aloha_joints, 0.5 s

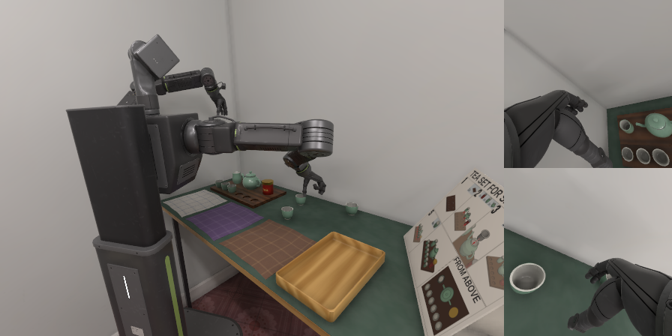R joints 95 92 -119 117 39 -68 98, 404 -495 87, 0 1 -100, 56 -83 -1, 65, tips 12 1 104, 20 78 105, 5 78 105, -9 34 55, -18 33 50. L joints 126 12 -99 77 91 -81 65, 568 -18 439, 0 0 -100, -100 0 0, 81, tips 13 10 103, 18 -89 104, 3 -90 105, -11 -90 102, -24 -88 86. Torso joints 691. Base. Camera -581 -550 483, 91 31 -27, 30 -95 -6
[2.193, 0.206, -1.730, 1.339, 1.586, -1.405, 1.133, 1.00, 0.013, 0.010, 0.103, 0.018, -0.089, 0.104, 0.003, -0.090, 0.105, -0.011, -0.090, 0.102, -0.024, -0.088, 0.086, 1.650, 1.610, -2.078, 2.037, 0.674, -1.191, 1.711, 0.80, 0.012, 0.001, 0.104, 0.020, 0.078, 0.105, 0.005, 0.078, 0.105, -0.009, 0.034, 0.055, -0.018, 0.033, 0.050, 0.691, 0.000, 0.000, 0.000]

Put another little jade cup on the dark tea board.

[2.193, 0.206, -1.730, 1.339, 1.586, -1.406, 1.133, 1.00, 0.013, 0.010, 0.103, 0.018, -0.089, 0.104, 0.003, -0.090, 0.105, -0.011, -0.090, 0.102, -0.024, -0.088, 0.086, 1.612, 1.565, -2.022, 1.632, 0.834, -1.145, 1.697, 0.81, 0.012, 0.001, 0.105, 0.020, 0.078, 0.105, 0.005, 0.078, 0.105, -0.009, 0.034, 0.055, -0.017, 0.033, 0.050, 0.691, 0.000, 0.000, 0.000]
